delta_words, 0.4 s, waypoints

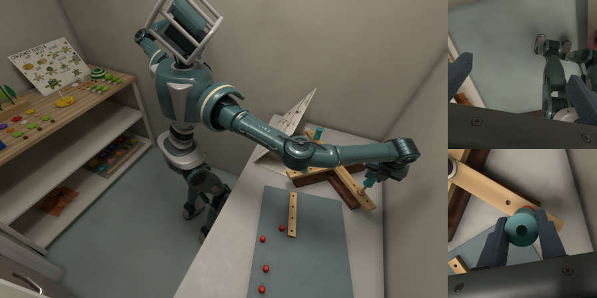R 557 659 501, 17 95 27, 83 1 -55, 31. L -177 514 1283, 0 100 1, 60 1 -80, 110. Base. Camera 865, 0 71 70, 100 0 0

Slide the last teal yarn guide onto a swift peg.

R right 1 down 15 close 6 L right 0 ccw 1 B500500500
